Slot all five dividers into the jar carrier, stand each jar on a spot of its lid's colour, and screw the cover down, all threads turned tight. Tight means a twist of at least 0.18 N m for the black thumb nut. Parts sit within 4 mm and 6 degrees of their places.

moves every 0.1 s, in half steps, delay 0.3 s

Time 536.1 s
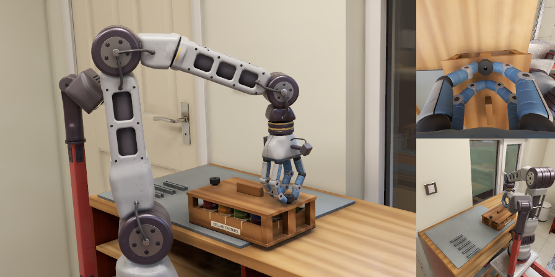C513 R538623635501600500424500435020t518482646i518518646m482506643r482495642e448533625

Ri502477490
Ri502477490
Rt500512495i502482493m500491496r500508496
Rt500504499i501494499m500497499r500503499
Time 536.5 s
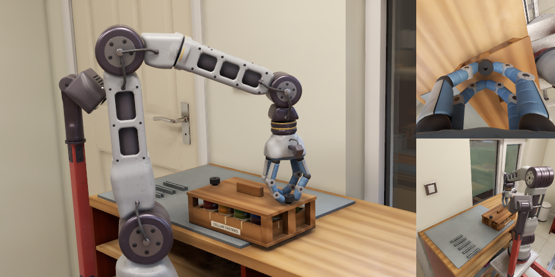C513 R540623636500600500405500468020t518482646i518518646m482506643r482495642e449533625

R500502500500496500500t500499500i500500501m500501500r500499500
R498502499500492500500i500501500
R498502499502486501500t500499500m500501500
R496502499502470501500i500501500r500499500
R492502498500450500500t500497500i500503500m500502500r500497500
R490500493500422500500t500493500i500507500m500510502r500490502
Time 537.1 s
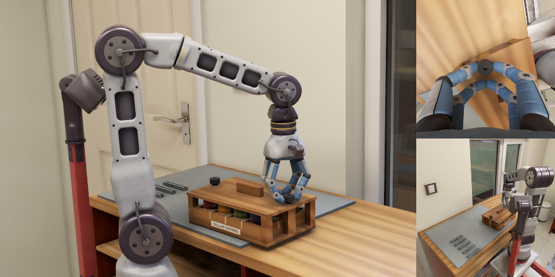C513 R539623636500600500406500466023t518480646i518520647m482507643r482493643e449533625

R489500488500398500500t500491500i500508500m500515503r500485503
R490498486500388500500t500495500i500505500m500515503r500486503
R492498485498388499500t500499500i500501500r500490502
R495500482498388499500t500502500i500499500m500505501
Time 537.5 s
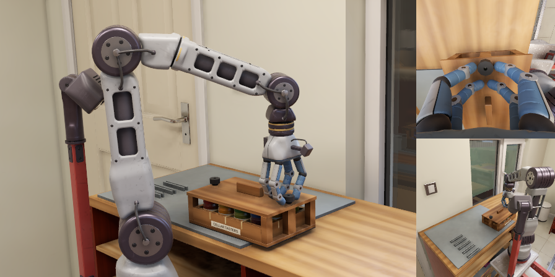C513 R538623635500600500424500435030t518477647i518523647m482510644r482489643e448533625

R500500481500386500500m500503500r500497500
R504500482500386500500i500499500r500498500
R507500483500388500500
R511500485498388499500
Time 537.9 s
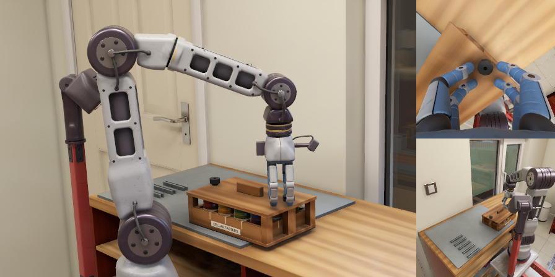C513 R536623631500600500507500400039t518473647i518527647m482525647r482475646e445533625

R514498488498386499500
R515498492500386500500
R516500495499388502500
R518500497497388501500
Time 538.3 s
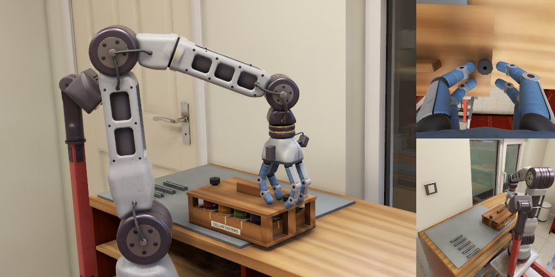C513 R538623628500600500579500438037t518474647i518527647m482526646r482474646e447533626

R518500502500386500500
R517500506500386500500
R516500509500388500500
R513500513500388500500
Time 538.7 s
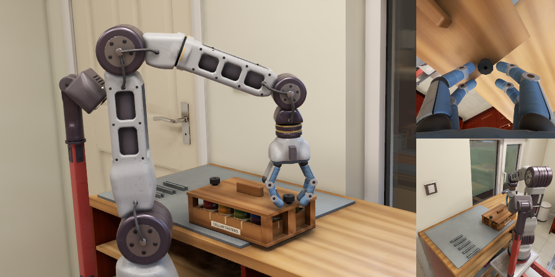C513 R542623627500600500599500517037t518474647i518527647m482526646r482474646e450533626

R510500514500388500500
R507500517500388500500
R505500518500386500500
R501500517500386500500
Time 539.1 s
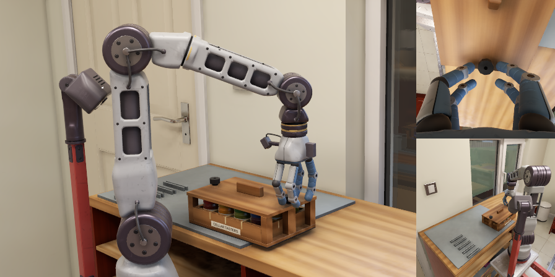C513 R545623629500600500554500584037t518474647i518527647m482526646r482474646e454532626

R496500518500388500500
R493498517500388500500
R489498513500388500500
R486500512500388500500
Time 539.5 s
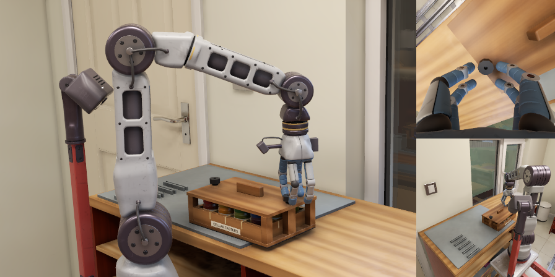C513 R545623633500600500473500596037t518474647i518527647m482526646r482474646e455532626

R484500510500392500500
R488500505500414500500
R491500501500440500500
R496500501500470500500
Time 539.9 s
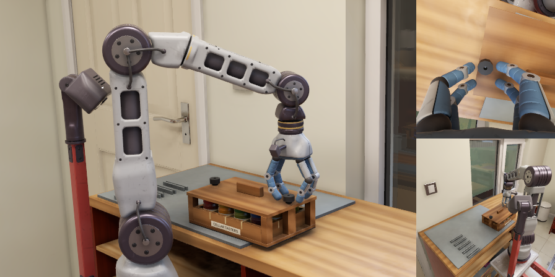C513 R543623636500600500411500546037t518474647i518527647m482526646r482474646e453532626

R499500502500490500500
hold
R500500500
Rt500502500i500498500m500499500r500501500
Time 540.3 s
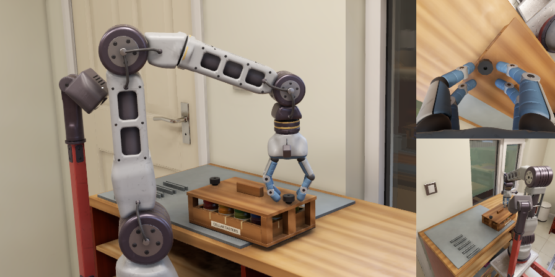C513 R541623636500600500400500510037t518474647i518527647m482526646r482474646e451533626

R500500500500502500500t500505500i500495500m500495500r500505500
R500500500500504500500t500508500i500491500m500492500r500508500
R500500500500504500500t500505500i500493500m500490500r500510500
R501500498500504500500t500505500i500495500m500495500r500504500
R501500498500504500500t500500499i500500499m500496500r500504500
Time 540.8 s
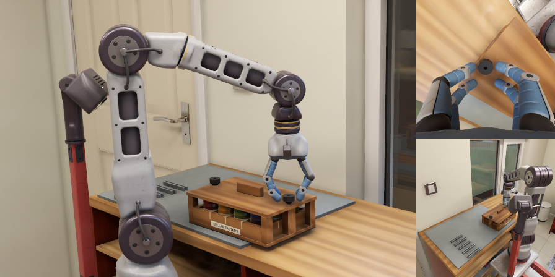C513 R541623636500600500401500510031t518477647i518524647m482524646r482476646e451533626

R502500501500508500500t500507498i500490497m500493498r500506498
R504500499500526500500t500513495i500481493m500485494r500515494
R507500498500550500500t500517493i500475489m500480490r500520490
R512500495500578500500i500476490m500486493r500515493
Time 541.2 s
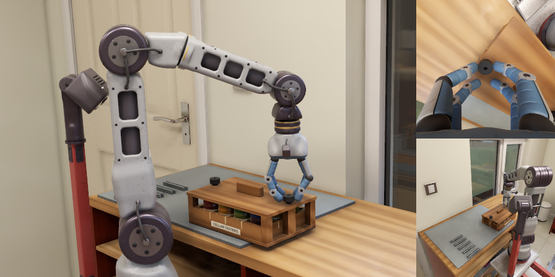C513 R542623636500600500401500514026t518479647i518521647m482516646r482483646e451533626

R513500492500600500500t500517493i500475490m500490495r500511495
R514500488500610500500
R511500485500612500500
R507500483500614500500
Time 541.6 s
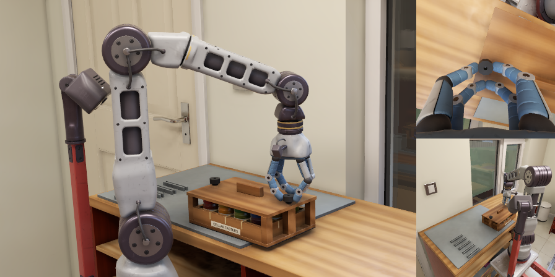C513 R543623635500600500416500555021t518482646i518519646m482505642r482494642e453532626

R504500482501614498500
R500500481500614500500
R497500482500612500500
R493500483500612500500
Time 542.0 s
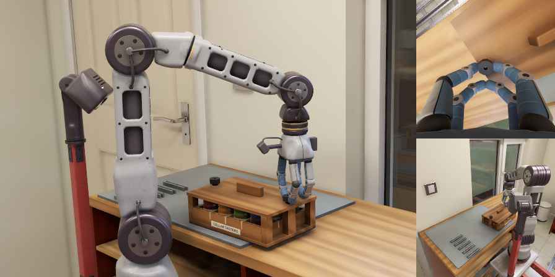C513 R545623632500600500484500599021t518482646i518519646m482506642r482494642e455532626

R490500484500614500500
R487500487500614500500
R484500491500612500500
R483500493500612500500
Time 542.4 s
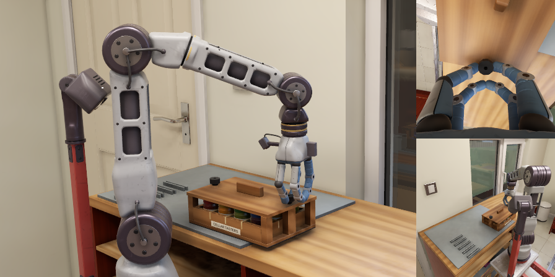C513 R544623628500600500563500578021t518482646i518519647m482506642r482494642e454532626

R482500496500614500500
R483500501500614500500
R484500505500612500500
R485500508500612500500
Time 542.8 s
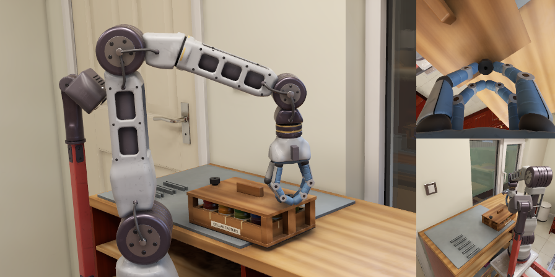C513 R541623627500600500600500506021t518482646i518519647m482506642r482494642e450533626

R486500510500614500500
R487500513502614501500
R491500516502614501500
R494500517500612500500
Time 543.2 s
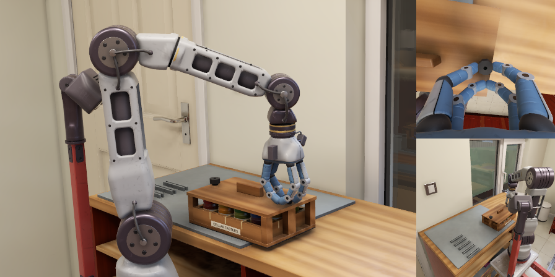C513 R538623628500600500578500438021t518482646i518518647m482506642r482494642e447533626

R499500516500612500500
R503500518502614501500
R507500517502614501500
R510500516500614500500
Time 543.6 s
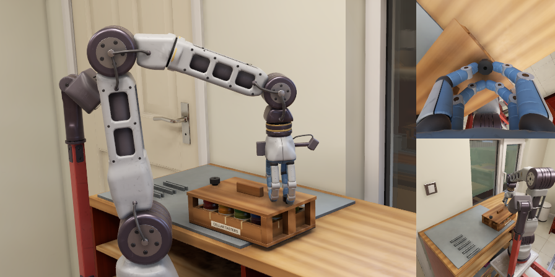C513 R536623632500600500496500400021t518482646i518518646m482506642r482494642e445533625

R513500513500608500500
R512500508500586500500i499476489
R509500505500560500500i499476489
R504500501500530500500i499476489
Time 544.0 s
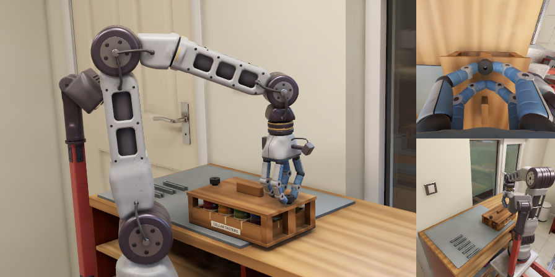C513 R538623635500600500423500436021t518481646i518518647m482506642r482494642e447533625

Ri499476489
Ri498476489
Rt501517494i498476490
Rt501513496i499481493m500492497r500508497
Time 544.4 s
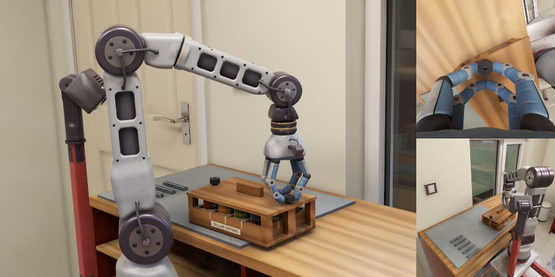C513 R539623636500600500405500468021t518481646i518518646m482506642r482494642e449533625

Rt500504499i500493498m500497499r500503499
R500500500500496500500t500500499i500501500m500500499r500499500
R500500500500494500500t500500499m500500499
R498500499500488500500t500500499m500501500
R496500499500472500500t500499500i500500499m500501500r500499500
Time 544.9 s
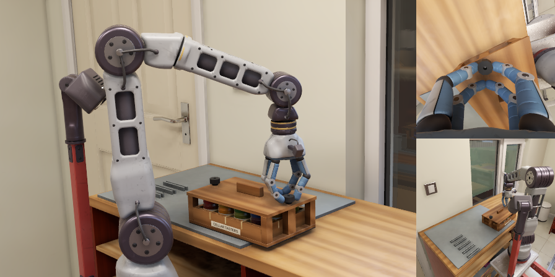C513 R539623636500600500405500468022t518481647i518519647m482506642r482494642e449533625

R493500496500450500500t500497500i500502500m500503500r500497500
R490500493500422500500t500493500i500506500m500511502r500489502
R489500490500400500500t500493500i500507500m500515503r500485503
R490500486500390500500t500497500i500504500m500514503r500486503
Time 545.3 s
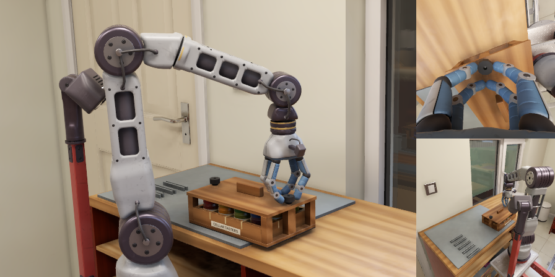C513 R539623636500600500408500461025t518479646i518521647m482507642r482493642e449533625

R493500483500388500500m500509502r500491502
R495500482500386500500m500505501r500495501
R500500481500386500500m500503501r500497501
R504500482500388500500
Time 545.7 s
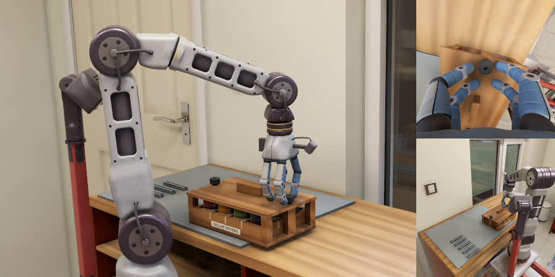C513 R537623633500600500456500410039t518472646i518527647m482521645r482479645e446533625

R507500485498388499500
R511500487498386499500
R514500488500386500500
R516500490499388502500
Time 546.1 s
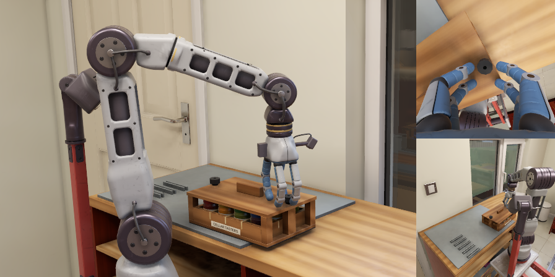C513 R537623630500600501537501407038t518473646i518527647m482526646r482474646e445533626

R516500495498388499500
R518500497498386499500
R518500502500386500500
R517500506500388500500
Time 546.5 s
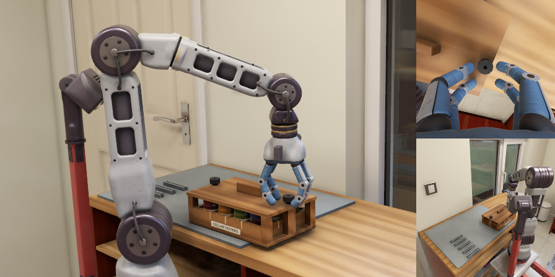C513 R539623627500600500594500465038t518473646i518527647m482526646r482474647e448533626

R516500509500388500500
R513500513500388500500
R510500514500388500500
R507500517498386499500
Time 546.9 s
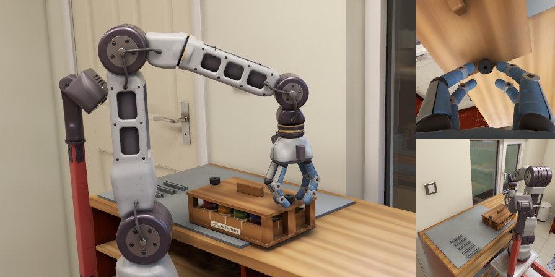C513 R543623627500600500589500546038t518473646i518527647m482526646r482474647e452532626

R505500518498386499500
R501500517500388500500
R497500516500388500500
R493500517500388500500
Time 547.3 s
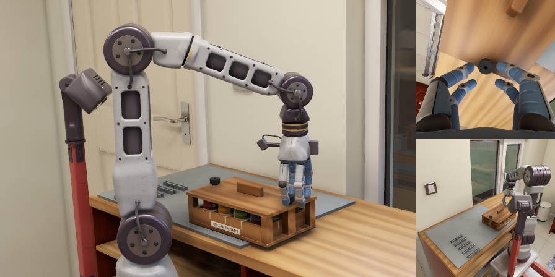C513 R545623630500600500525500597038t518473646i518527647m482526646r482474647e454532626

R489500515500386500500
R486500512500386500500
R485500508500392500500
R488500505500416500500
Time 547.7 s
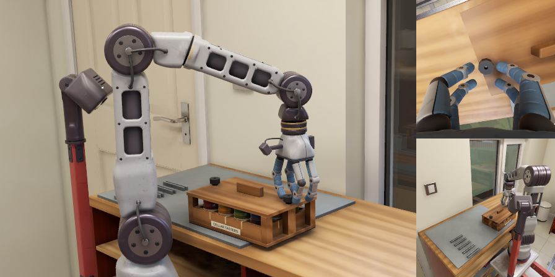C513 R545623634500600500445500584038t518473646i518527647m482526646r482474647e454532626

R491500503500442500500
R496500501500470500500
R498500499500490500500
R500500500
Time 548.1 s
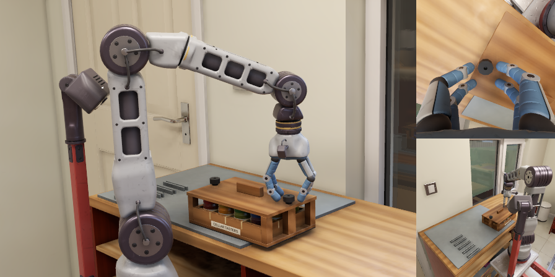C513 R542623636500600500404500529038t518473646i518527647m482526646r482474647e452532626

hold
Rt501501500i500498500m500499500r500502500
R500500500500502500500t501505500i500494500m500495500r500505500
Rt500508500i500491500m500492500r500508500
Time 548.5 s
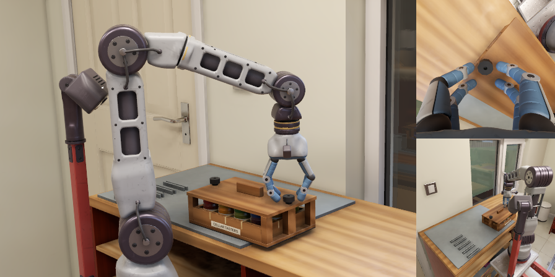C513 R541623636500600500400500510038t518473646i518527647m482526646r482474647e451533626

R502500501500504500500t500510500i500495500m500490500r500505500
R502500501500504500500t500504500i500494500m500495500r500505500
R500500500500504500500t500501500i500498499r500502500
R500500500500508500500t500505498i500489496m500493497r500509497
R504500499500526500500t500512495i500481492m500485493r500516493
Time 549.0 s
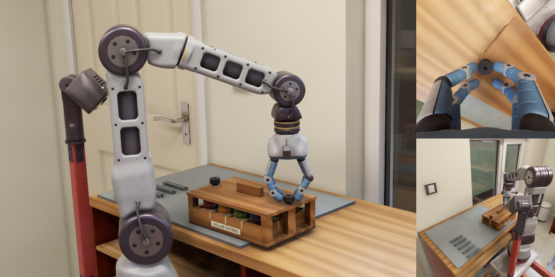C513 R541623636500600500401500512025t518480647i518521647m482519646r482480647e451533626

R509500499500550500500t500517493i500476490m500480491r500521491
R512500495500578500500m500486493r500514493
R513500492500600500500t500517494i500476490m500490496r500510496
R514500488500610500500
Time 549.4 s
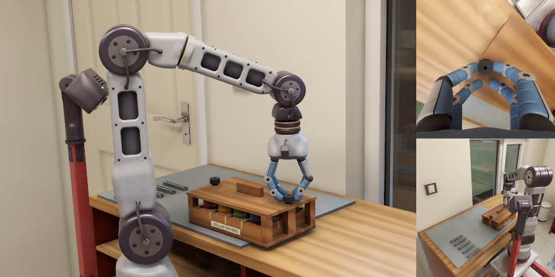C513 R542623636500600500402500521022t518481646i518519646m482510644r482489644e451533626

R511500485500614500500
R507500483500614500500
R504500482500612500500
R500500481500612500500
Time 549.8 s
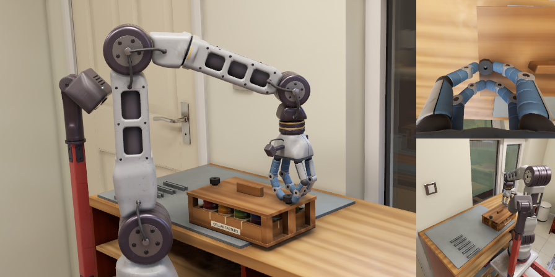C513 R544623635500600500429500571021t518482646i518519646m482506642r482494642e454532626

R497500482500614500500
R493500483500614500500
R490500486500614500500
R487500487500612500500
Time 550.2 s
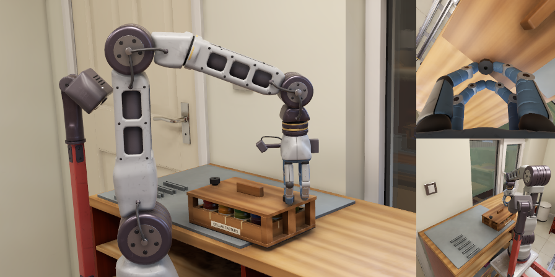C513 R545623631500600500515500599021t518482646i518519646m482506642r482494642e455532626

R484500491500612500500
R483500494501614498500
R482500496501614498500
R483500501500612500500
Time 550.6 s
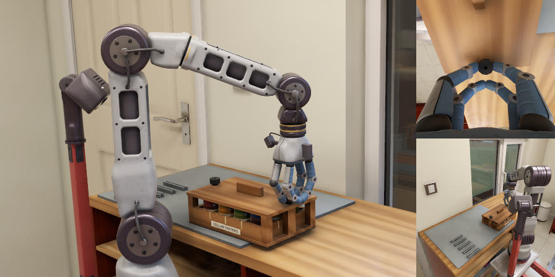C513 R544623628500600500578500563021t518482646i518519646m482506642r482494642e453532626

R484500505500612500500
R485500508500614500500
R486500510500614500500
R489500513500614500500
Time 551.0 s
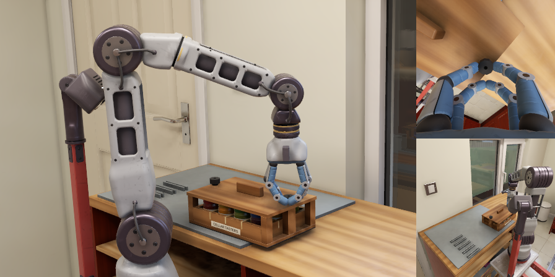C513 R540623627500600500597500475021t519482646i518519646m482506642r482494642e449533626

R493500517500614500500
R497500516500612500500t500515494i500477491m500491496r500509496
R499500516501612498500
R503500518501614498500
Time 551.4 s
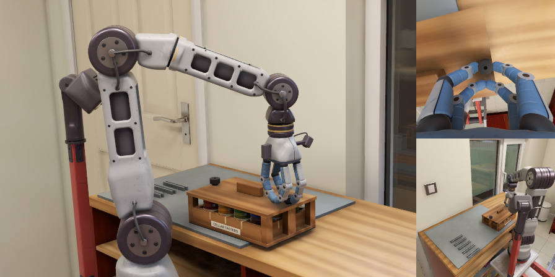C513 R537623629500600500546500411021t519482647i518519646m482506642r482494642e446533626

R507500517500614500500
R510500514502614501500
R513500511502610501500
R512500508500586500500
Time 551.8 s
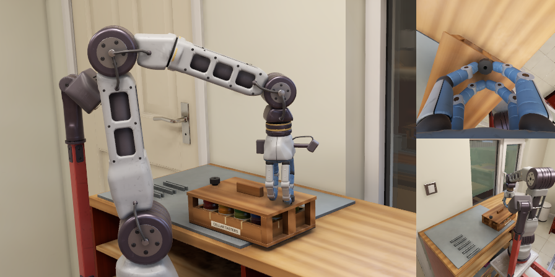C513 R536623633500600500475500403021t519481647i518518646m482506642r482494642e446533625

R509500505500558500500
R504500501500530500500
Ri500478491m500492496r500508496
R500500500
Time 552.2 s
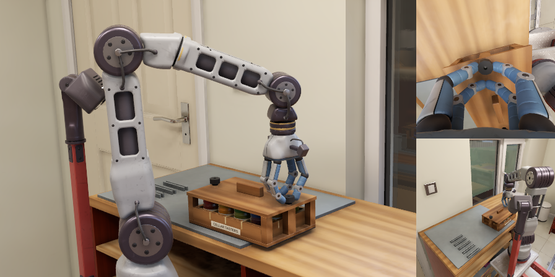C513 R539623636500600500410500456021t518482647i518519647m482506642r482494642e449533625

R500500500500500500500i500479492
hold
Rt500511495i500484494m500494497r500506497
R500500500500498500500t500504498i500494498m500498499r500502499
R500500500500496500500t500499500i500501500m500501500r500499500
R498500499500494500500
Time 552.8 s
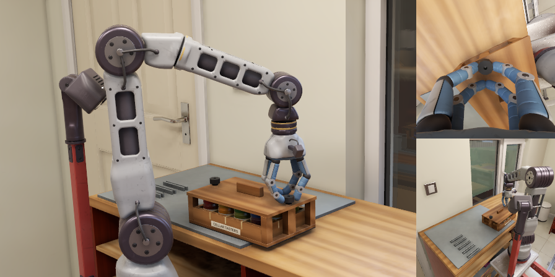C513 R539623636500600500405500468021t518482647i518519647m482506642r482494642e449533625

R498500499500488500500t500499500m500501500r500499500
R496500499500472500500i500501500m500501500
R493500496500450500500t500497500i500503500m500503500r500497500
R490500493500422500500t500494500i500507500m500511502r500490502
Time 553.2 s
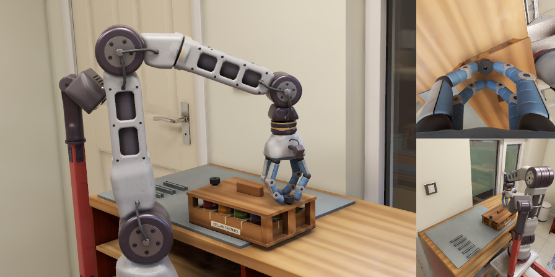C513 R539623636500600500406500465025t518480647i518520647m482507643r482492643e449533625

R489500488500400500500t500494500m500515503r500485503
R490500486500390500500t500497500i500503500m500514503r500486503
R492500485500388500500m500509502
R495500482500386500500m500505501r500495501
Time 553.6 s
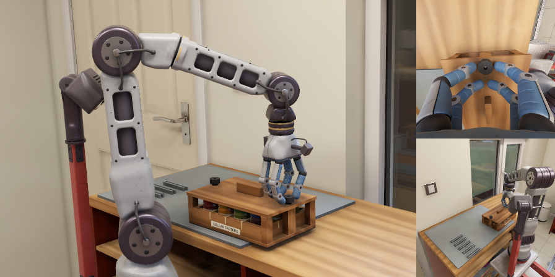C513 R538623635500600500431500427034t518475647i518525647m482514644r482487644e448533625

R500500481500386500500
R504500482498388499500
R507500485498388499500
R511500487500386500500
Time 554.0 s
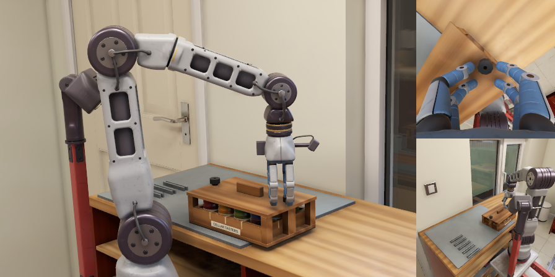C513 R536623631500600500507500400037t518473647i518527647m482525646r482475646e446533625

R514500488500386500500
R516500490500388500500
R516500495500388500500
R518500497500386500500
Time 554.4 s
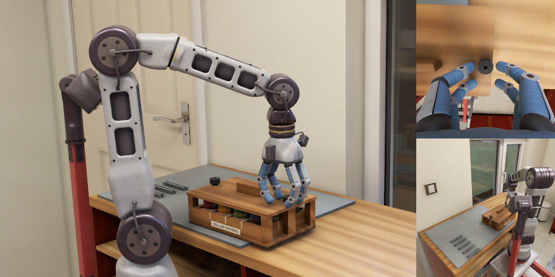C513 R538623628500600500579500438037t518473647i518527647m482525646r482475646e447533626

R518500502498386499500
R517500506498388499500
R516500509500388500500
R513500513500388500500
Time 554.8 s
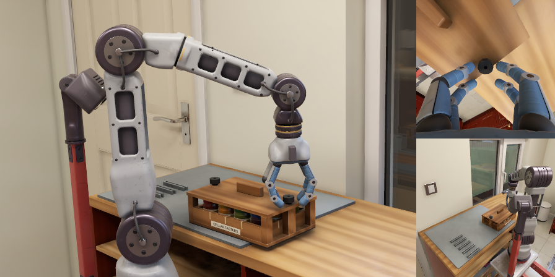C513 R542623627500600500599500517037t518473647i518527647m482526646r482475646e450533626

R510500516500386500500
R507500517500386500500
R505500516500388500500
R501500517498388499500
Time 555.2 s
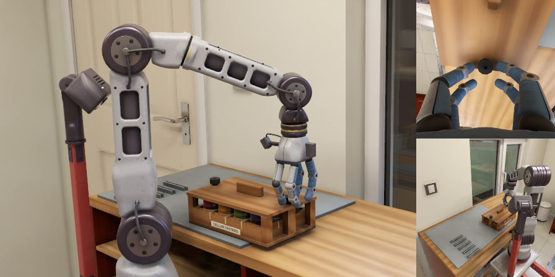C513 R545623629500600500554500584037t518473647i518527647m482526646r482475646e454532626

R496500518498388499500
R493500517500388500500
R489500513500386500500
R486500512500386500500
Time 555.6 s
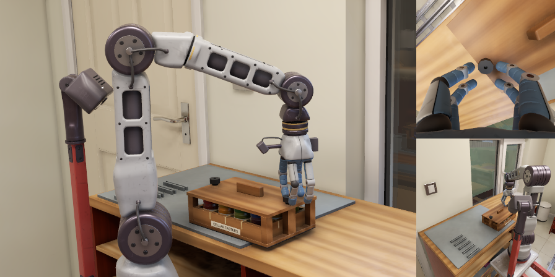C513 R545623633500600500474500596037t518473647i518527647m482526646r482475646e455532626

R484500510500392500500
R488500505500414500500
R491500501500442500500
R496500501500470500500
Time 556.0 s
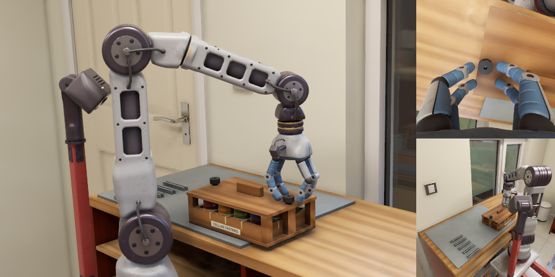C513 R543623636500600500411500545037t518473647i518527647m482526646r482475646e453532626

hold
hold
R500500500500502500500t500502500i500497500m500499501r500501501
R500500500499504502500t500506500i500494500m500496501r500505501
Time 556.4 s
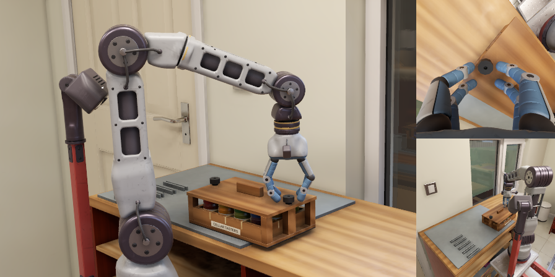C513 R541623636500600500400500510037t518473647i518527647m482526646r482475646e451533626

R500500500499504502500t500509500i500491500m500492500r500508500
R502500501500504500500t500505500i500494500m500494500r500506500
R500500500501504498500t500505500i500494500m500494500r500506500
R500500500500508500500t500503499i500495498m500496499r500504499
